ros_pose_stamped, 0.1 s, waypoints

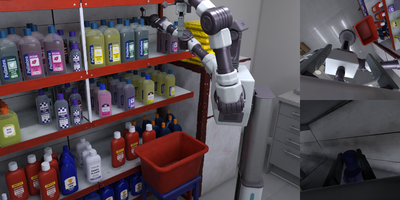R 734 -693 1653, 96 -27 -5, -27 -96 0, 37. L 310 -8 1690, 0 0 -100, 0 -100 0, 104. Camera 255 1395 1915, 13 -92 -38, -99 -14 0
right_pose: {position: {x: 0.7340, y: -0.6934, z: 1.6530}, orientation: {x: 0.718, y: -0.100, z: 0.682, w: 0.095}}
right_gripper: {position: 0.0366}
left_pose: {position: {x: 0.3098, y: -0.0085, z: 1.6897}, orientation: {x: 1.000, y: 0.001, z: 0.000, w: 0.000}}
left_gripper: {position: 0.1040}

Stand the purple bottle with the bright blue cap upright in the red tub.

right_pose: {position: {x: 0.7348, y: -0.6948, z: 1.6722}, orientation: {x: 0.702, y: -0.096, z: 0.699, w: 0.100}}
right_gripper: {position: 0.0000}
left_pose: {position: {x: 0.3107, y: -0.0094, z: 1.6896}, orientation: {x: 1.000, y: 0.000, z: 0.000, w: 0.001}}
